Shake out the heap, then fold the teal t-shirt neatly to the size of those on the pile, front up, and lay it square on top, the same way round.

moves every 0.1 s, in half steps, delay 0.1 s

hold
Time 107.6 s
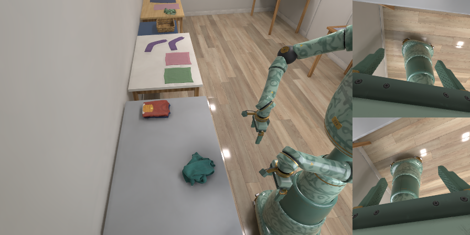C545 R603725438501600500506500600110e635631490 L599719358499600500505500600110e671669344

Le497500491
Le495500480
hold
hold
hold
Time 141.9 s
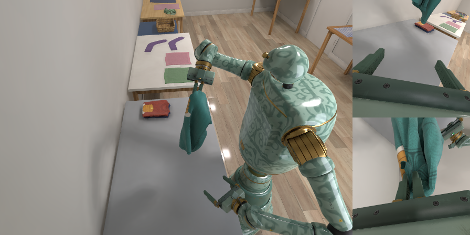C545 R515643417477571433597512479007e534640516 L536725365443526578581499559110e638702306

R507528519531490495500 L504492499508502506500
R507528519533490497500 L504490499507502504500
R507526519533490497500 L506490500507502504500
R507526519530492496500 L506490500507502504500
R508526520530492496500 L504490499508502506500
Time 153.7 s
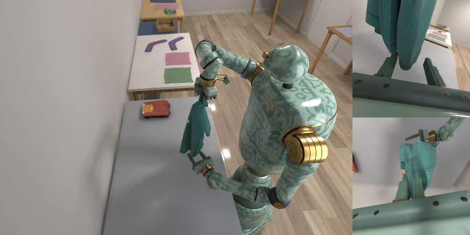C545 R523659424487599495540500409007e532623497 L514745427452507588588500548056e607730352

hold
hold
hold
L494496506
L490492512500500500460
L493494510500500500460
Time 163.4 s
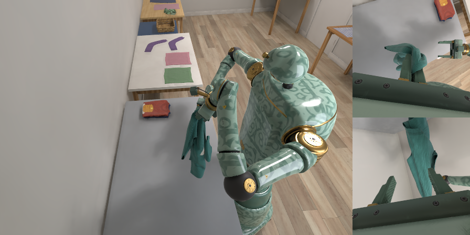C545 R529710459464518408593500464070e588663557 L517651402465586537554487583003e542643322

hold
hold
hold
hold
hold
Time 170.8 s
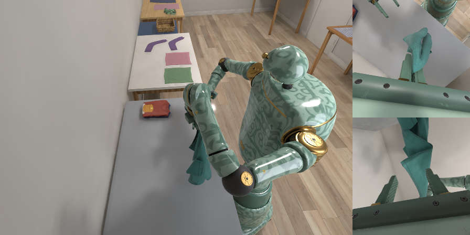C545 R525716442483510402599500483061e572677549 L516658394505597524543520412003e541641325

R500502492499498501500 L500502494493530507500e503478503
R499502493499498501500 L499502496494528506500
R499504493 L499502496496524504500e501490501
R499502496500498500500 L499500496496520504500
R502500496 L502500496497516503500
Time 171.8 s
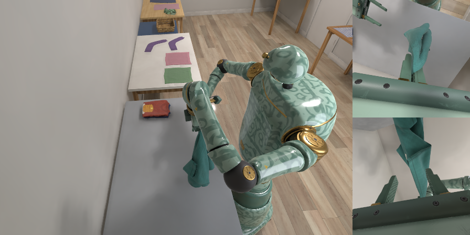C545 R525717440485509402599500485061e570679547 L516659393505598517516516403003e542637325

hold
L503498500
hold
hold
hold
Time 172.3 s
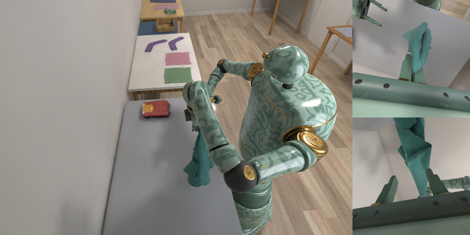C545 R525717440485509402599500485061e570679547 L516659393505598517516516403003e542637325

hold
hold
hold
hold
hold
hold
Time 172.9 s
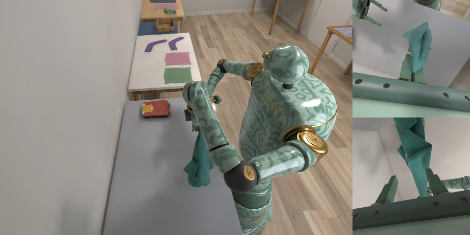C545 R525717440485509402599500485061e570679547 L516659393505598517516516403003e542637325

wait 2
R492500491500494500500
R484500480500488500500
R475500468500482500500
R473498460500476500500
R471498450500472500500
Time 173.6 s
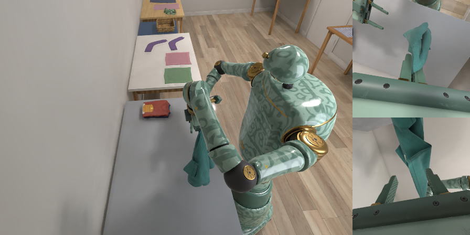C545 R521717435496509400600500496061e560680540 L516659393505598517516516403003e542637325

R474498444500470500500
R482498443500468500500
R489498445501468499500
R496498443500472500500
R503500442500478500500
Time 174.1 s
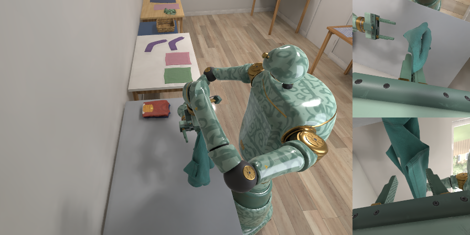C545 R516717419527508404596500527061e543681522 L516659393505598517516516403003e542637325

R510500444 L503498500
R515498447501498501500e484502468
R519498459e491500481
R518498472
R510500485
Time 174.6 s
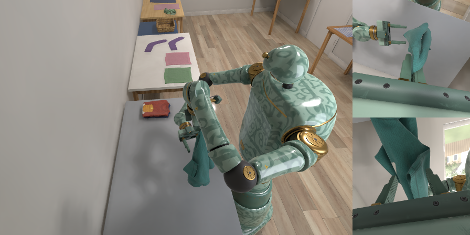C545 R519717407532509406595500532061e538682513 L516659393505598517516516403003e542637325

hold
hold
R501500501500500500460
R501500501500500500460
R501500501500500500460
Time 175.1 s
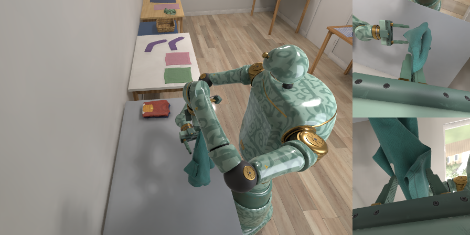C545 R520717406532509406595500532043e538683513 L516659393505598517516516403003e542637325

R500500500500500500472
hold
hold
R503498500
hold
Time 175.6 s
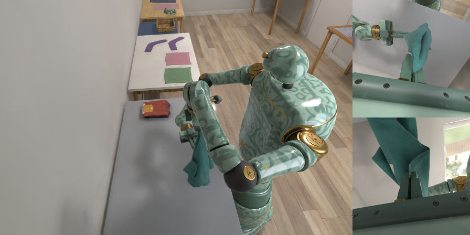C545 R520717406532509406595500532002e538683513 L516659393505598517516516403003e542637325

hold
hold
hold
hold
hold
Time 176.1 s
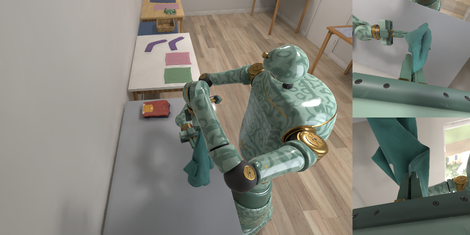C545 R520717406532509406595500532002e538683513 L516659393505598517516516403003e542637325

hold
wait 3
R497490511504502502500 L503494494501504504500
R494478525510502504500 L503488489505506509500
R492466538515504507500 L506484483511508512500
R489456544518504510500 L508482482512510513500
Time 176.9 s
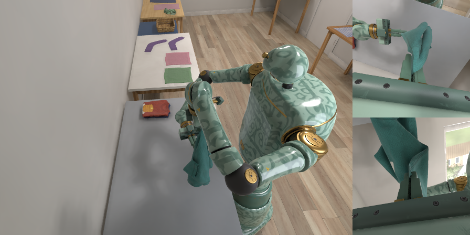C545 R518712412529518406596501529002e539676519 L517657390499597522510522403003e544638322

R488448548521504510500 L508482479514510514500
R487442551521506510500 L508484479515510516500
R487440551524506510500 L509486480515512516500
R488438548524506510500e515408530 L509488483515512516500
R486434546524506510500 L507492487515510516500
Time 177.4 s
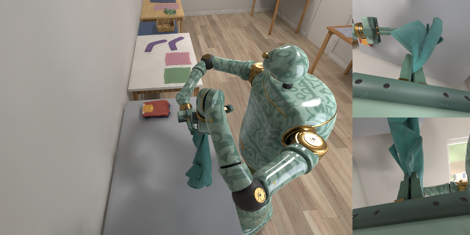C545 R514698424521538410597505525002e542654530 L519653386489593535497535406003e548645313

R486432544521506510500 L506494489515510516500
R488432539521504510500 L507496490515512516500
R488430536524504510500 L507498493514512514500
R488428534524506510500 L506498497514510514500
R489426532522506512500e528426501 L504500499515510516500
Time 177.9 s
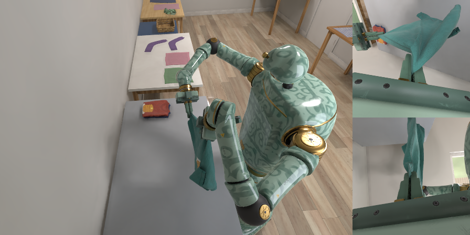C545 R510679435512558419597510521002e549634534 L520652383479585549482546413003e552656309

R489424529521506510500 L504502502515510516500
R491424525522506509500 L504504504515510516500
R492428521522506509500 L504504507514510514500e504552507
R491434517520504509500 L504504510512510513500
R493446513515504507500 L503502509511508512500
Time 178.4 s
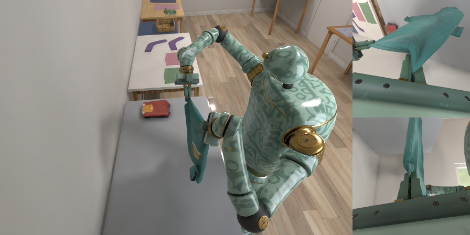C545 R508659441502573432597514518002e556617532 L521653385473574562467553422003e553669309

R497460508511504506500 L501502507508506509500
R498478504
L501500501
hold
hold
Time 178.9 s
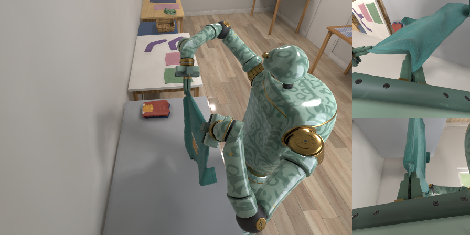C545 R507654443499577436597516517002e557613531 L521654386472571565463555425003e554673310

hold
hold
hold
hold
hold
